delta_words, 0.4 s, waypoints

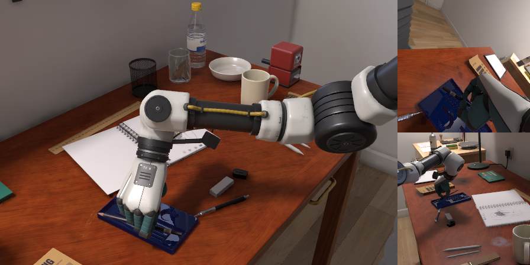R -92 572 527, -7 100 2, -23 0 -97, 0, tips 18 37 107, 19 54 108, 7 44 65, -10 41 58, -21 41 53. Camera 586, 0 56 83, 100 0 0

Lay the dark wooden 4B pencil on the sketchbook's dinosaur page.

R up 30t500504498i501496498m500500500r499500500l500500500
